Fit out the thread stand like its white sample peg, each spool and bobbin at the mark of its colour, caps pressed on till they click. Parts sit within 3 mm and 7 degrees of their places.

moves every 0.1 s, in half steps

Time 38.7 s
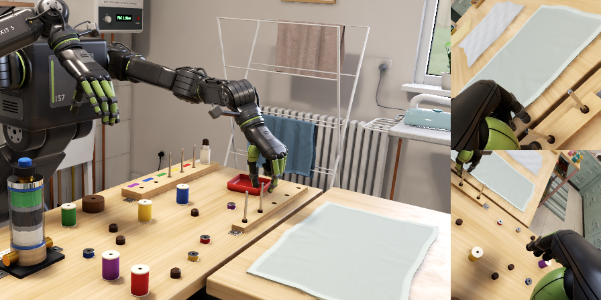C515 R432554526501600500585500447096t515488623i521606624m504606625r487607622l472604602e353537499 L529594540501600500425500566015t515474625i516432625m506457574r490460566l478461559e478552626

Li500504500
Lt500495500i500505500
Lt500495500i500505500
Lt500495500i500505500
Lt500495500i500505500
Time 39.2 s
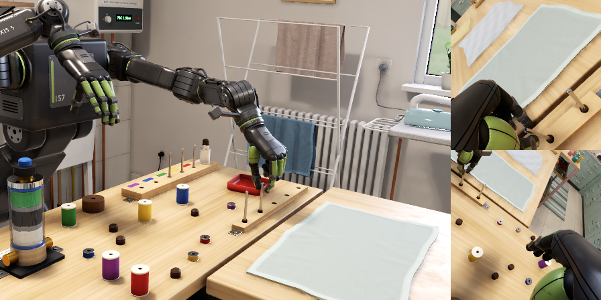C515 R432554526501600501585500447096t515488623i521606624m504606625r487607622l472604602e353537499 L528594541501600500425500566001t515464625i515440626m506457574r490460566l478461559e478552626

Lt500495500i501505500
Lt500495500i501506500
Lt500498500
Lt501495498i501505498m500500499r500500499
Lt501493497i501506497m500500497r500500497l501500497
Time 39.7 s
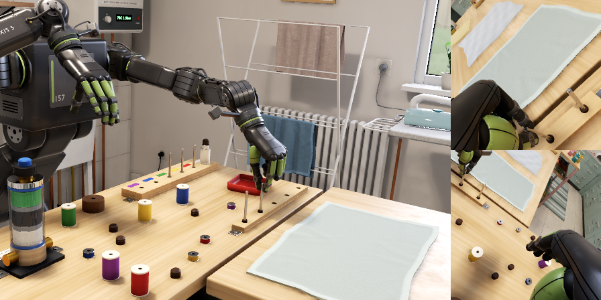C515 R432554526501600501585500447096t515488623i521606624m504606625r487607622l472604602e353537499 L528594541501600500425500566000t515462625i516444626m506457574r490460566l478461559e478552626

Lt501491497i501507498
Lm500500497r500500497
Lt501493498m500500497r500500497l500500498
Lt501494499i501507498m500500497r500499498l500499498
hold
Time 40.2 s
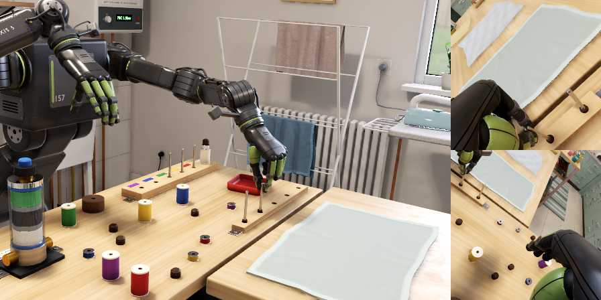C515 R432554526501600501585500447096t515488623i521606624m504606625r487607622l472604602e353537499 L528594540501600500425500566000t515460624i516444626m506457570r490460561l479461556e478552626

hold
hold
L500480502
L497460504
L491440507498506500500
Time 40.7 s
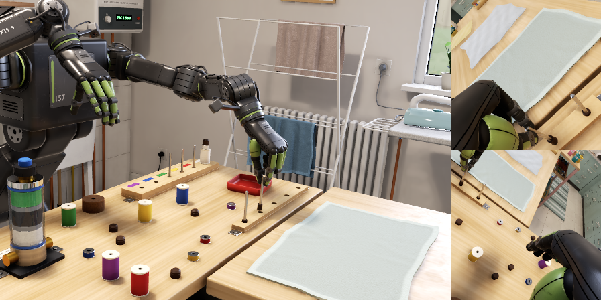C515 R432554525501600501585500447096t515488623i521606624m504606625r487607622l472604602e353537499 L528589540501600500425500567000t515460625i516444626m506457569r490459561l479460555e478550626

L484430514498512500500
L462428525498516500500
L438436537498520500500
L420456549498522500500
L411476551498524502500e528512569
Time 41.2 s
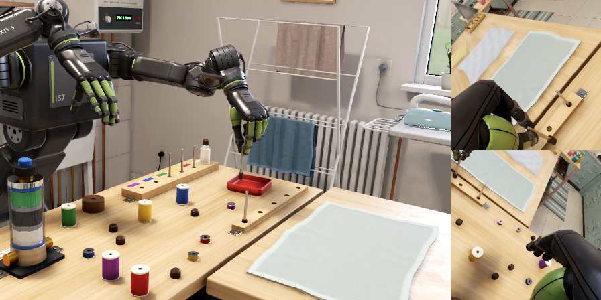C515 R432554526501600501585500447096t515488623i521606624m504606625r487607622l472604602e353537499 L514573549502600497438503579000t515460625i516444626m506457568r490459561l479460555e485548640

L409490553500524502500
L407498553500524500500
L407506553498522500500t501493498m500499499r500499499
L407512553498522502500t501492497i501508497
L409516551500524502500m500500499l500500499
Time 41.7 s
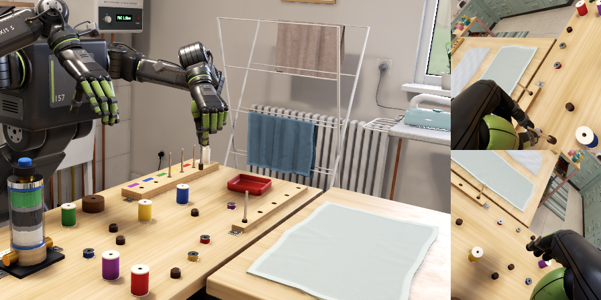C515 R432554526501600501585500447096t515488623i521606624m504606625r487607622l472604602e353537499 L489574562503600495457506590000t515460625i516445626m506456568r490458560l479460555e490554656

L409520551500524502500m500500499r499500499e504516543
L412522549498524502500i501507498e502518543
L414524548498522502500
L425524541498522500500
L438522535500522500500
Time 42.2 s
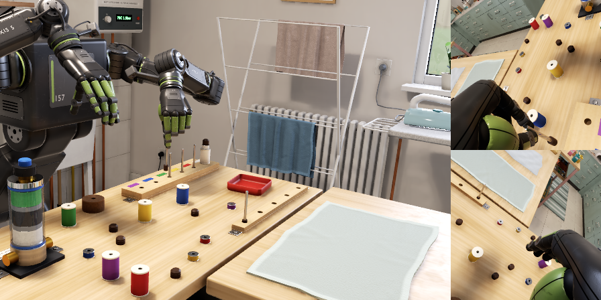C515 R432554526501600501585500447096t515488623i521606624m504606625r487607622l472604602e353537499 L467581574502600493477508597000t515460625i516444626m506456567r490459559l478460554e490560667

L456520526500520500500t501494499
L471516518500514500500i501506498
L484508512500506502500m500500501r500500501l501500501
hold
L500498502t501494498
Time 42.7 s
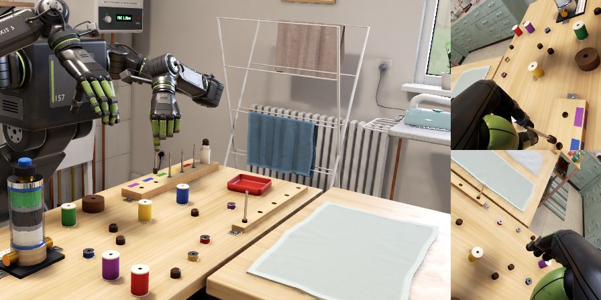C515 R432554526501600501585500447096t515488623i521606624m504606625r487607622l472604602e353537499 L462584577501600493485508599000t515460625i516444626m506456568r490459560l479460554e489562670

hold
hold
hold
L497510508
L496520512
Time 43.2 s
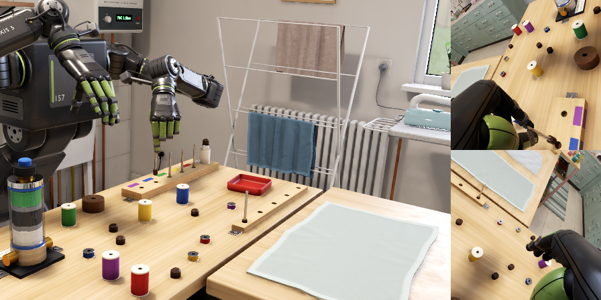C515 R432554526501600501585500447096t515488623i521606624m504606625r487607622l472604602e353537499 L462585578501600493485507599000t515460625i516444626m506456568r490459560l479460555e489563670

L497520510
L499514506
hold
hold
hold
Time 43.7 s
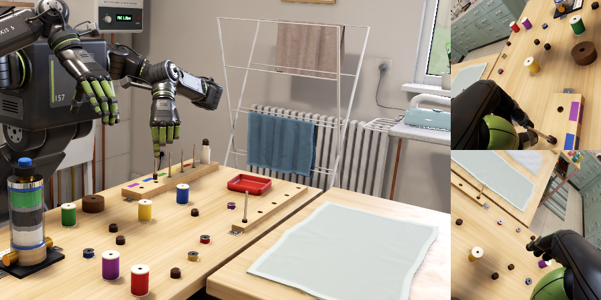C515 R432554526501600501585500447096t515488623i521606624m504606625r487607622l472604602e353537499 L462588579501600493485507599000t515460625i516444626m506456568r490459560l479460555e489565672

L500500502
L500502500
L502504500
L502506500
L502506500
